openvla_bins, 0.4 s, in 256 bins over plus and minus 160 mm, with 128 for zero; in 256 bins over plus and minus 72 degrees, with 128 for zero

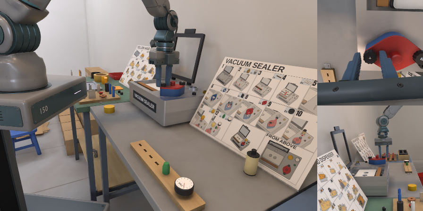R 18 -88 804, -4 95 32, 82 -15 56, 33. Camera 337, 3 -95 -32

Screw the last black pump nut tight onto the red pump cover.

128 128 127 130 69 108 77
